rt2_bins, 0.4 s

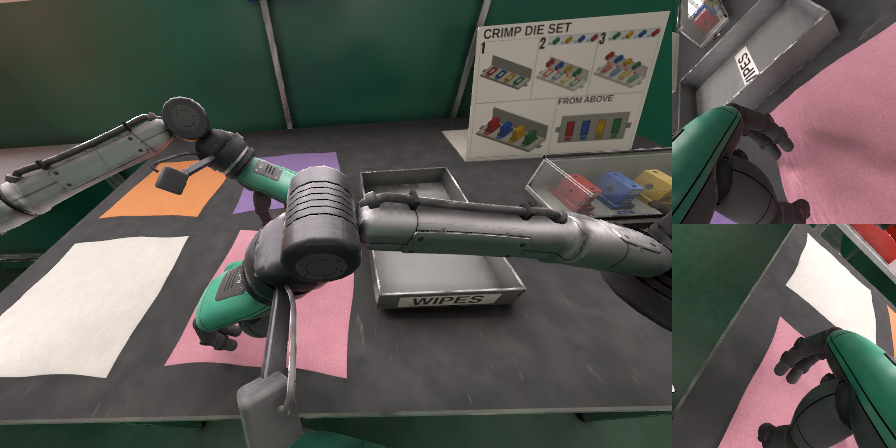R 296 162 36, -1 1 -100, -16 99 1, 48, tips 15 15 125, 24 78 126, 6 78 125, -10 40 66, -22 39 60. L 488 181 36, 0 1 -100, -15 99 1, 48, tips 15 -15 125, 24 -78 126, 6 -79 126, -10 -40 66, -21 -39 59. Base. Head 12 28. Camera 225 20 340, 67 18 -72, 20 -98 -6

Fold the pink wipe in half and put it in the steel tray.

0 128 130 127 126 128 128 127 128 128 128 128 128 128 128 128 128 128 128 128 128 128 128 128 130 128 127 127 128 127 128 128 128 128 128 128 128 128 128 128 128 128 128 128 128 128 128 128 128 128
